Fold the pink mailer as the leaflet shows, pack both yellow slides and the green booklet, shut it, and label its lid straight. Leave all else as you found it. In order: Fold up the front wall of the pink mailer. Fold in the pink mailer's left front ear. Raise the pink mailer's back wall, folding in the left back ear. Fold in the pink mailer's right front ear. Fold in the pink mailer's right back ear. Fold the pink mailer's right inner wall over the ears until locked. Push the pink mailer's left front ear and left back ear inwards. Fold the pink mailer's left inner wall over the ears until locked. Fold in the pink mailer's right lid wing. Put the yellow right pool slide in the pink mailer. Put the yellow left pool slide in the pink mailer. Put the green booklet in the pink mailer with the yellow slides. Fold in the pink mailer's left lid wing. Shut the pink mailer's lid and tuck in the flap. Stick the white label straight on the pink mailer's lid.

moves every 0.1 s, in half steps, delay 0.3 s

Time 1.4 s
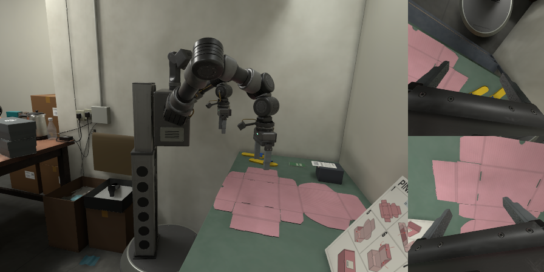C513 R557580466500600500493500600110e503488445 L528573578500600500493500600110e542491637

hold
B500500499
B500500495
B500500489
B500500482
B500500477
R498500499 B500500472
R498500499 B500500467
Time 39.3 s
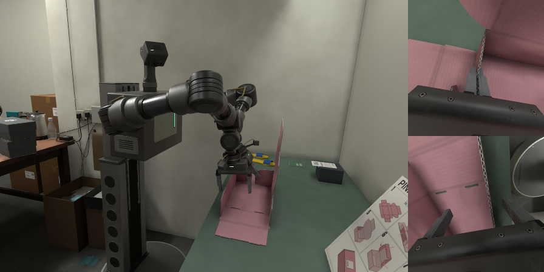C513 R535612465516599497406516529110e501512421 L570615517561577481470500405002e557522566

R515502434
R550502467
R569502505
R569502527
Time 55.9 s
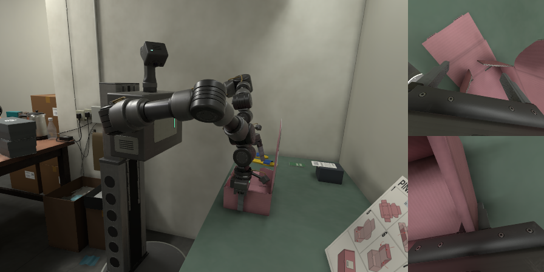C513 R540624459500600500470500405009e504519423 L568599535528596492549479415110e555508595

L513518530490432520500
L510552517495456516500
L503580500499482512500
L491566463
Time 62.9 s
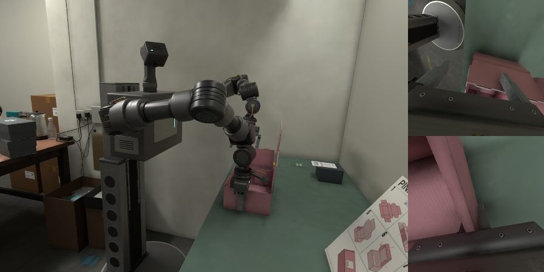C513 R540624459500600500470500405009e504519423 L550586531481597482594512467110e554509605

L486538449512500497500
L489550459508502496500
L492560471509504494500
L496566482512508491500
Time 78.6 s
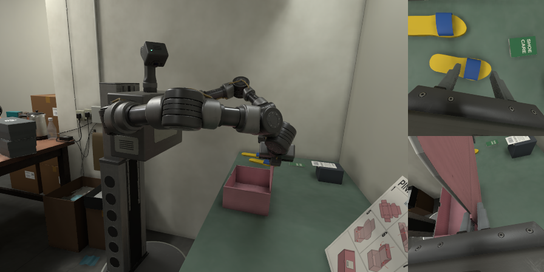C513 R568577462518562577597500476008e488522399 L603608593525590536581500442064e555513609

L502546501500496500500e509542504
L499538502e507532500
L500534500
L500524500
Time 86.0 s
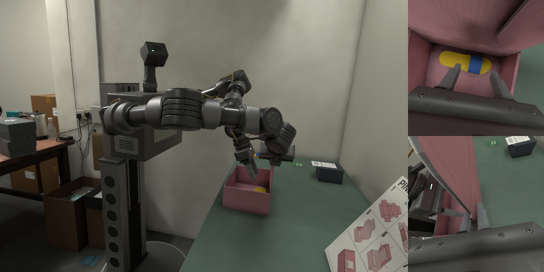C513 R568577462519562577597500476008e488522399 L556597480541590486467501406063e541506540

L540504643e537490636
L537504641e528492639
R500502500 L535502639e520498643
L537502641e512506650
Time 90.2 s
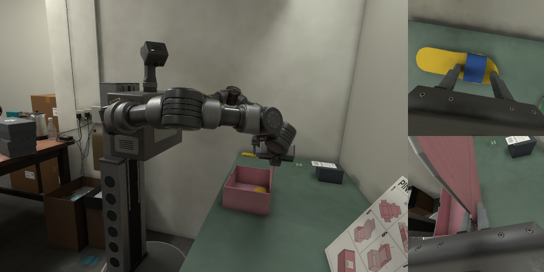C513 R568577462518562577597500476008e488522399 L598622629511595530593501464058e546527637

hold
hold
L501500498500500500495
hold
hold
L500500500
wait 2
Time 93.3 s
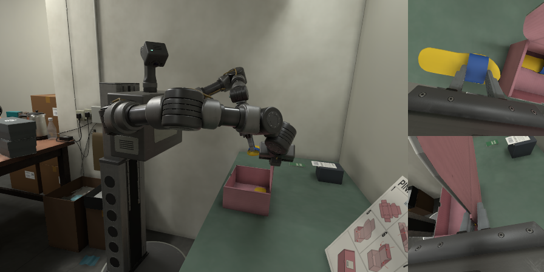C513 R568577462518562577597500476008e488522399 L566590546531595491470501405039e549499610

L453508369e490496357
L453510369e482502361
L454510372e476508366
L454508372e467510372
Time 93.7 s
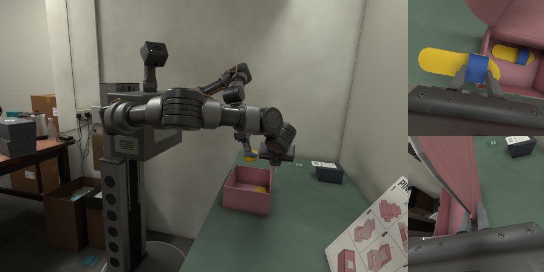C513 R568577462518562577597500476008e488522399 L557590521531595490467501406039e550496583

L455508371e458514376
L456514379e457520387
L475538421e478536420
L494566465
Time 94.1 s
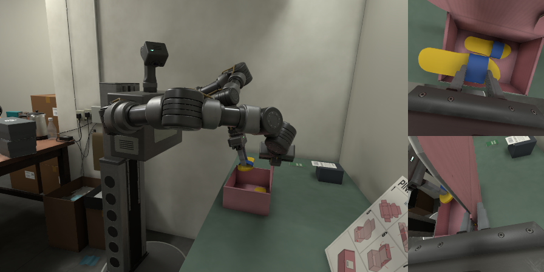C513 R568577462518562577597500476008e488522399 L546592493530595490467501406039e543497550

L509584494
L510586500e524572488
L507578500e518566489
L506570499e514558491
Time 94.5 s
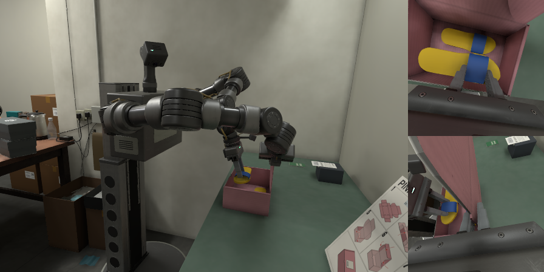C513 R568577462519562577597500476008e488522399 L543601483531595490467501406039e540503539

L503556500500500500500e507542490
L502544501e504532491
L500524500
L500510500
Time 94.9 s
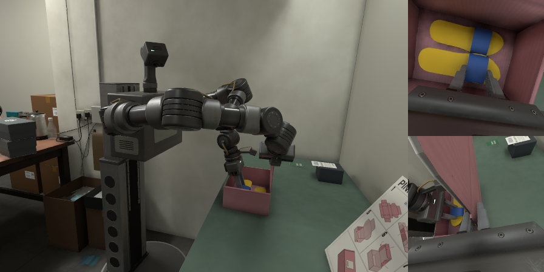C513 R568577462518562577597500476008e488522399 L544616482530595490467500406039e543516537

hold
hold
L500500500500500500500
hold
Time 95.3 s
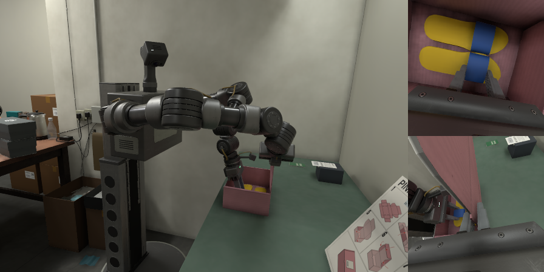C513 R568577462519562576597500476008e488522399 L544620483531594490467501405039e543520535

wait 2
L503500500500500500540
L503500500500500500540
L500500500500500500540
L500500500500500500535
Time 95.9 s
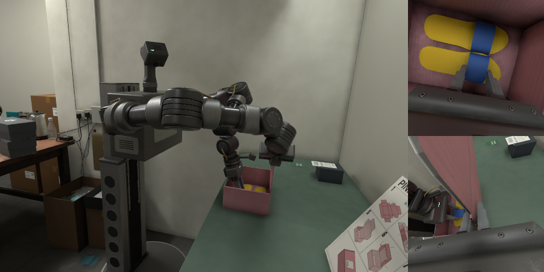C513 R568577462519562577597500476008e488522399 L544620483531594490467501406039e543520535

hold
hold
hold
hold
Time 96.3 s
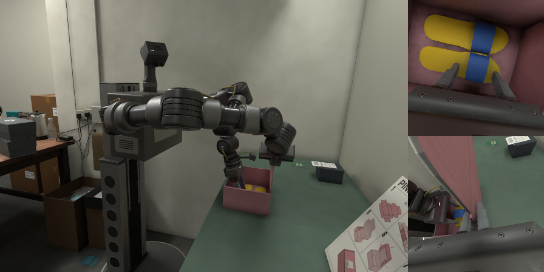C513 R568577462518562577597500476008e488522399 L544620482532594490467501406080e543520535

L500498500
L493470502500500503500
L485432504
L480402507
L478394509
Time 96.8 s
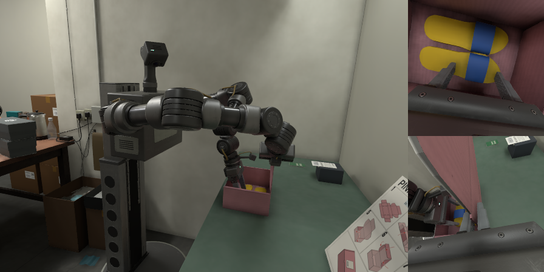C513 R568577462518562577597500476008e488522399 L544618483531595490467501406084e543519536

L490402517
L503416530e492430544
L533442560500500500500e513450572
L560468590500498497500e532472600
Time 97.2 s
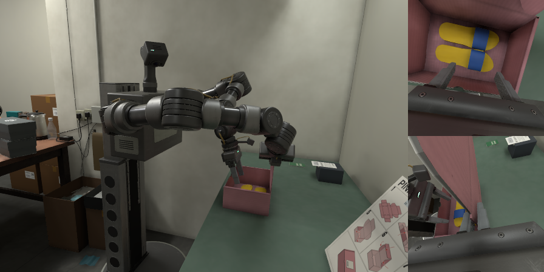C513 R568577462519562577597500476008e488522399 L540599484531595490467500406084e541505540

L580488613e546490622
L587492621500498497500e541496631
L585492620e533500635
L584492618500498497500e523504635
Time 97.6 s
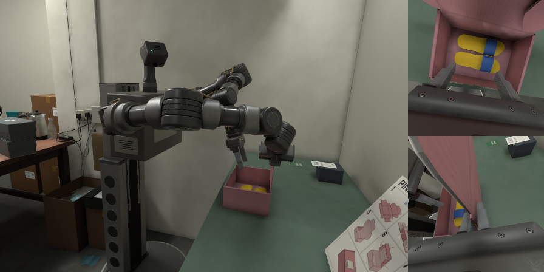C513 R568577462519562577597500476008e488522399 L550591500532594489468500405084e546498558

L584492618500498497500e515508636
L585492617500498497500e505512632
L588492616500498497500e498516629
L589494615500498497500e492520620
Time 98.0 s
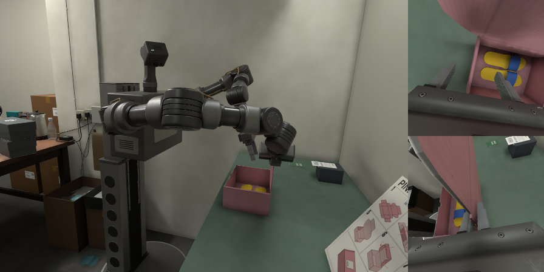C513 R568577462518562577597500476008e488522399 L567589522533594489469500405084e552499584

L595500607500498497500e490528606
L602508600500498497500e490530586
L610514593500498497500
L611516589
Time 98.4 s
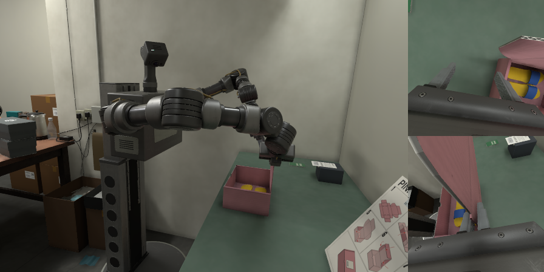C513 R568577462518562577597500476008e488522399 L584588544535593489470500405084e551502608

L614516588501498496500
L615518587
L615516587499498494500
L615518587
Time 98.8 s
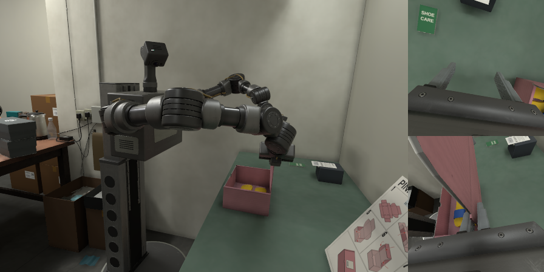C513 R568577462518562577597500476008e488522399 L603591560536593489470500404084e550508617

L613516586
L614518584498498496500
L608524576e530560457
L595534570
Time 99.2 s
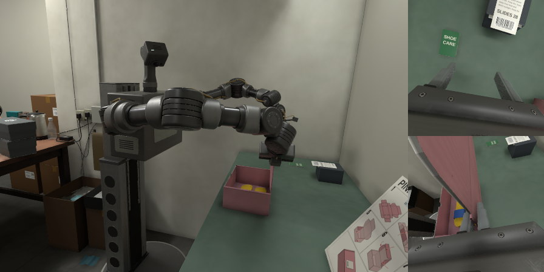C513 R568577462518562577597500476008e488522399 L628595579538592489471500404084e552516620

L565562544500500497500
L531588519
L506576499
hold
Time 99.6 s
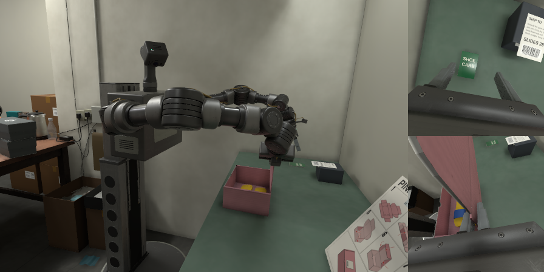C513 R568577462518562577597500476008e488522399 L645599592539591488472500404084e556525613

L501506496
L501500496
hold
hold
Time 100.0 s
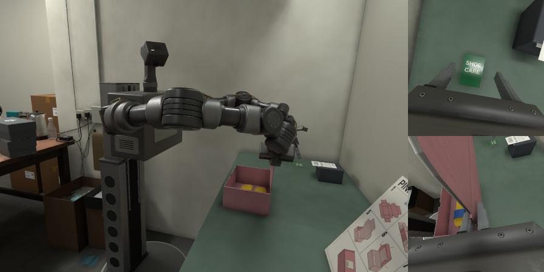C513 R568577462518562577597500476008e488522399 L647611593540591488472500404084e558534610

hold
L499524504
L498548509
L498558509
L501546506
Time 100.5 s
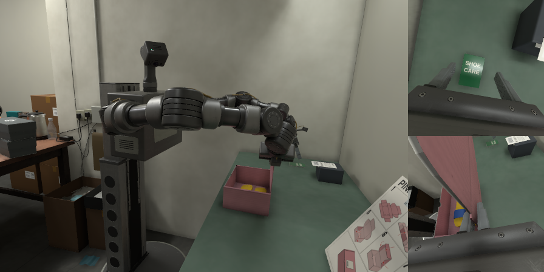C513 R568577462518562577597500476008e488522399 L647611593540591488472500404084e558534609

L500538500
L500534500
L501522498
L500512500
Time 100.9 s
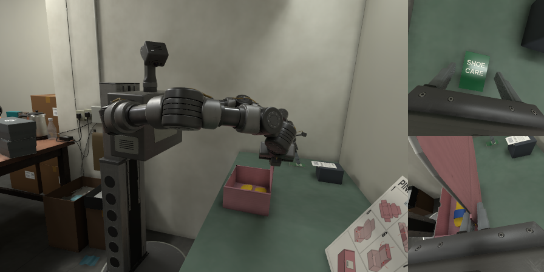C513 R568577462518562577597500476008e488522399 L647620594540591488472500404084e559540609

hold
hold
L500500500500500500471
hold
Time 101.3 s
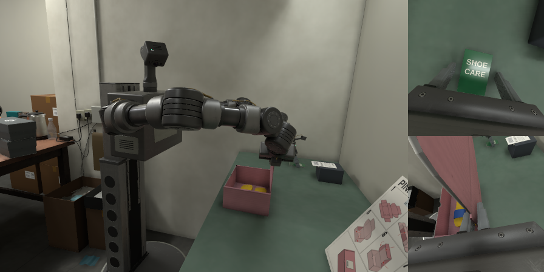C513 R568577462518562577597500476008e488522399 L647625594540591488472500404084e559543608

hold
hold
hold
hold
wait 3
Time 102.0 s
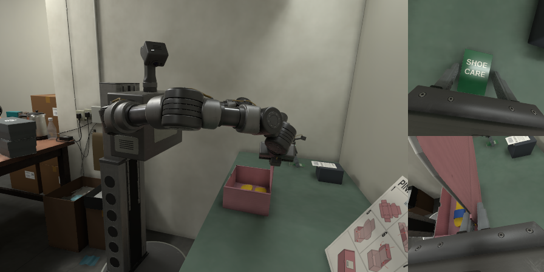C513 R568577462518562577597500476008e488522399 L647625594540591488472500404064e559543608

L500500500500502500494
hold
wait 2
L500458500
L500414500
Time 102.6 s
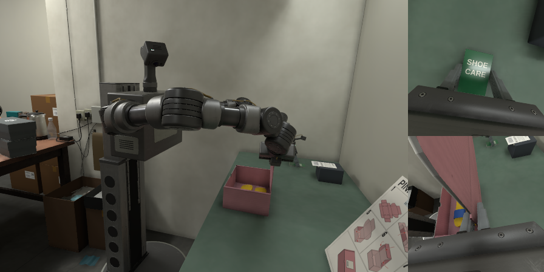C513 R568577462518562577597500476008e488522399 L647625594540591488471500404059e559543609

L500376500
L492376494
L463402472
L427438447e472450564
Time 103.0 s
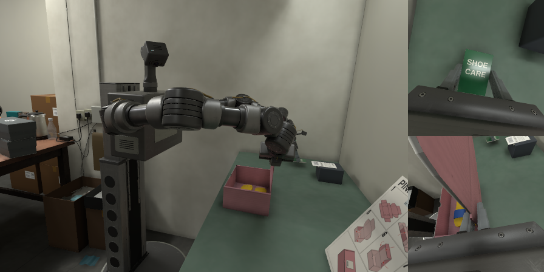C513 R568577462518562577597500476008e488522399 L647614594540591488471500404059e558538610

L400464430
L390472420
L386478416
L384478415500502503500
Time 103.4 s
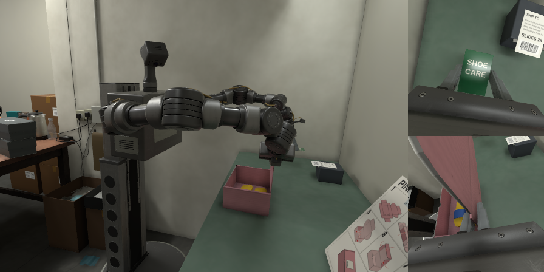C513 R568577462518562577597500476008e488522399 L638597588540591488472500404059e555525618

L384480415e492470501
L382480414e497464488
L382482414500502500500e502464474
L382480414e506466462
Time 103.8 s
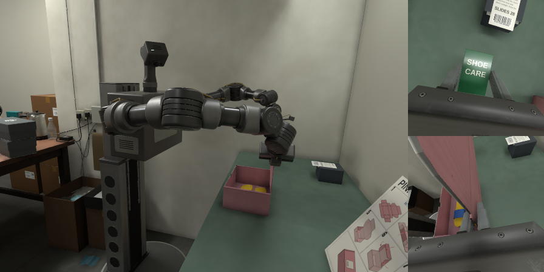C513 R568577462518562577597500476008e488522399 L613592570540591488471500404059e550519627

L385480413e508454443
L388482413500502503500e505436426
L392486411e503428407
L398492403e505440391
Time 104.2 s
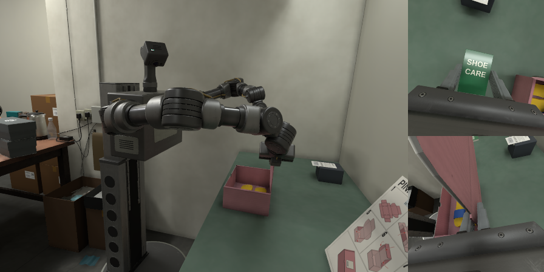C513 R568577462519562577597500476008e488522399 L593588556541590488470501405059e550513623

L418508390e512466371
L438520376500502503500e514488355
L452530368e511502350
L455532368e501510350
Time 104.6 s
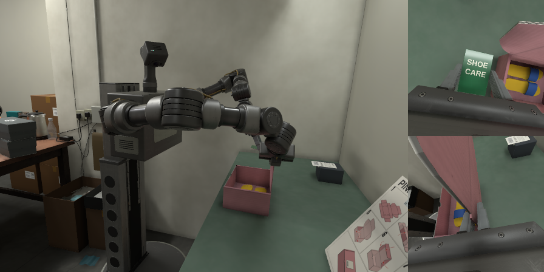C513 R568577462519562577597500476008e488522399 L571585536540591488469501405059e551500600

L455532368498502499500e491516353
L458534376e484524365
L476552416e492538404
L493572462
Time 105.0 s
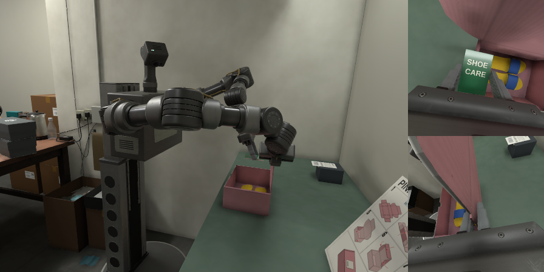C513 R568577462518562577597500476008e488522399 L561591511539591488468501405059e551501570

L508586493
L510586500
L508580499
L506568499
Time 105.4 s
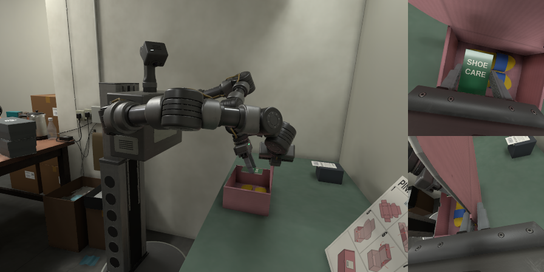C513 R568577462519562577597500476008e488522399 L558604500540591487468501405059e551510557

L503556500
L502542501
L500526500
hold
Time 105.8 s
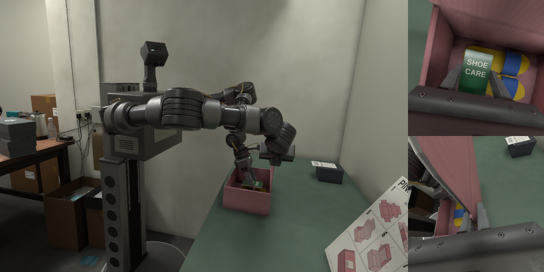C513 R568577462518562577597500476008e488522399 L560618499540591487468500405059e554522554

hold
hold
L501500498500500500500
hold
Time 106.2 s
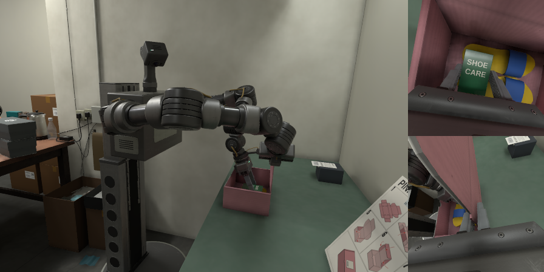C513 R568577462519562576597500476008e488522399 L560620499540590486468499405059e554524555

hold
hold
hold
hold
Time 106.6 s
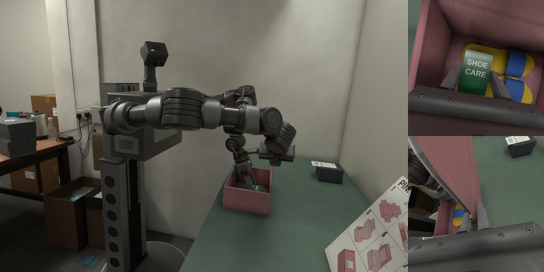C513 R568577462519562577597500476008e488522399 L560620499540590485468499405059e554524555

hold
hold
hold
L500500500500500500521
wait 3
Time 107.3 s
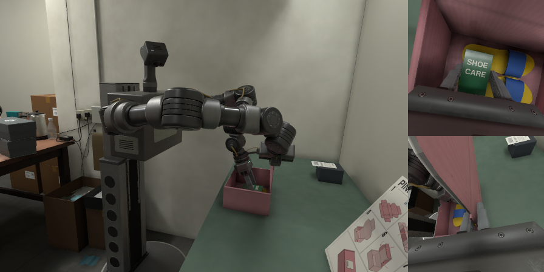C513 R568577462519562577597500476008e488522399 L560620499540590485468499405059e554524555

hold
hold
hold
hold
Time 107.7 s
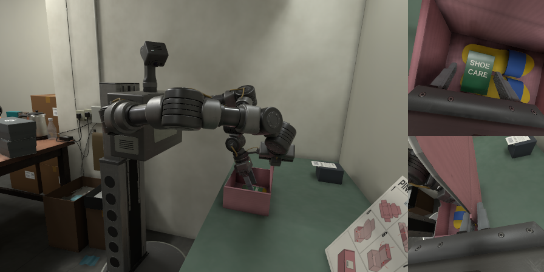C513 R568577462518562577597500476008e488522399 L560620499540590485468499405080e554524555

L500498500
L494470505503502502500
L487436508
L481410508
L480402507e474412508
L483402510e466398512
L489404514502506501500e468404529
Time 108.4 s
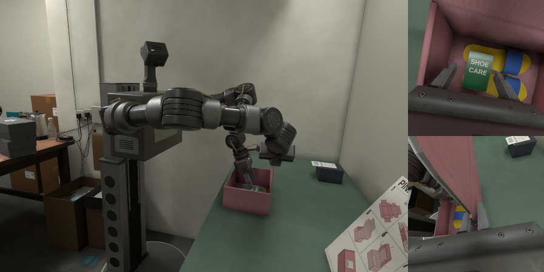C513 R568577462518562577597500476008e488522399 L559614500539591486467500406080e554519556

L513426545502528507500
L541450581503556512500e528492672
L562464610504572515500e531520714
L568466616502578514500e510528708
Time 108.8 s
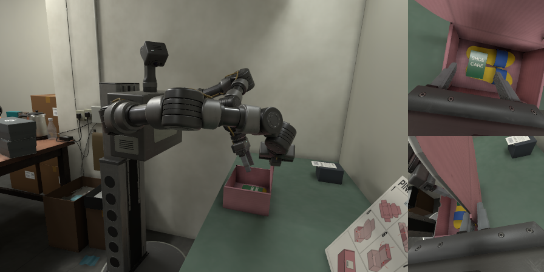C513 R568577462519562577597500476008e488522399 L555593502539591486464500407080e549499564

L567466611502578514500e490524676
L565466599503578510500e480516633
L573468570500578497500e482510584
L579474538495576484500e489506547
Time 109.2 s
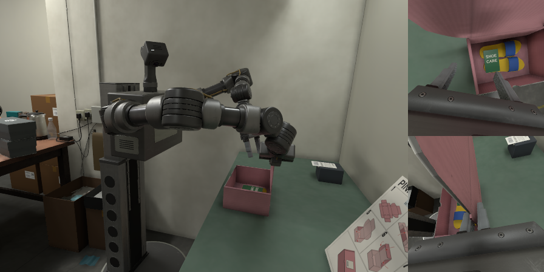C513 R568577462518562577597500476008e487522399 L565587520523594475431498428080e553502594

L585474517491574473500e494504525
L587474511490572470500
L590476508489570472500
L592478502489562474500
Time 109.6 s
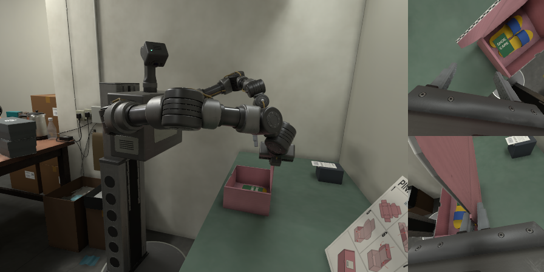C513 R568577462519562576597500476008e488522399 L581580535508593465403500477080e550504615

L598488484489540484500
L598494464492518494500
L559500449493504500500
L512500441492500501500
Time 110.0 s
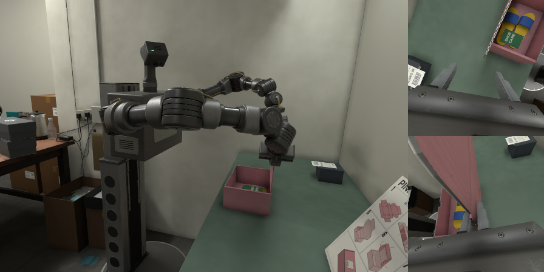C513 R568577462519562576597500476008e488522399 L596576536507589456403516516080e550505614

L478502443493498502500
L467500445493498502500
L451502463488500503500
L434502488481500506500
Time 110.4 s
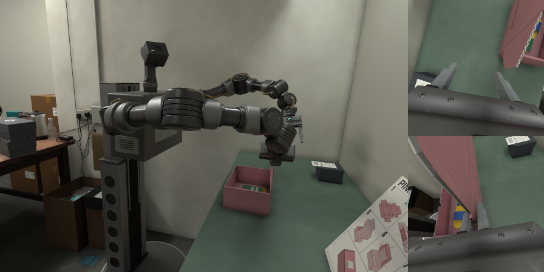C513 R568577462518562577597500476008e488522399 L608575526505586450404518523080e554508602

L422502501474502511500
L419502494471504515500
L426504475470508520500
L437506455472510521500
